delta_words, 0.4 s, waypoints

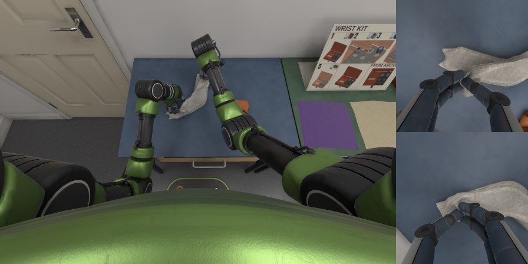R 38 713 581, -2 100 -5, -30 -6 -95, 0, tips 0 -6 146, 12 3 147, -12 2 147. L -100 711 392, 4 100 3, 78 -5 63, 0, tips 0 8 146, 12 -4 147, -12 -4 146. Base. Head 0 69. Camera 895, 0 93 36, 100 0 0

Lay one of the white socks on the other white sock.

R left 23 down 42 away 14 tipaway 0t500529480i500478486m500477485 L left 24 down 44 away 12 tipaway 0t500471480i500523485m500522487 B500500500
